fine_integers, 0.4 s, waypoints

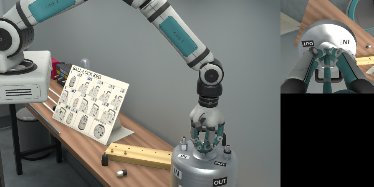R 644 -180 267, 0 0 -100, -4 100 0, 7, tips 0 -12 146, 10 -3 147, 7 9 147, -7 9 146, -11 -4 147. Base. Camera 252 -1190 859, 17 92 -36, 99 -17 2
64427,-17987,26695,-594,31390,6,706,0,-1152,14615,1033,-333,14680,659,914,14666,-701,949,14623,-1140,-389,14666,0,0,0

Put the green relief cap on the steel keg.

64395,-18006,26696,-599,31398,11,1695,0,-1715,14577,1693,-551,14645,1000,1373,14633,-1068,1430,14606,-1697,-611,14669,0,0,0
